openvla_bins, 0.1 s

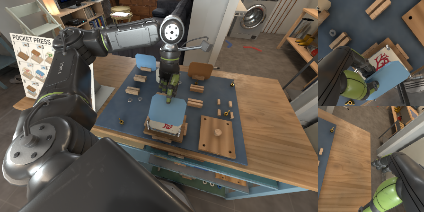R 392 -13 251, 0 64 77, 61 -61 51, 96, tips 15 -12 123, 21 106 124, 4 106 125, -13 107 122, -28 104 102. L 37 -21 458, -19 98 8, -24 3 -97, 0, tips 15 -38 124, 23 -54 125, 7 -52 125, -10 -43 56, -22 -41 51. Base. Head 38 50. Camera 481, 0 -64 -77

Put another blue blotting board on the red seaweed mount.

128 128 128 128 128 128 255 128 128 128 128 128 128 128 128 128 128 128 128 128 128 128 128 134 133 128 128 128 0 128 128 128 128 128 128 128 128 128 128 128 128 128 128 128 128 128 128 128 128
